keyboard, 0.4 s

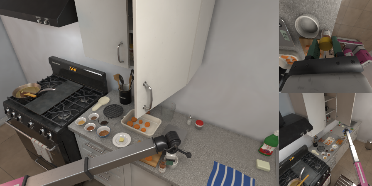R 182 962 654, 0 100 0, -18 0 -98, 38. Camera 1098, 0 58 81, 100 0 0

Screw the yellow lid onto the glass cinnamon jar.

> a36 f2 w9 q6 x10
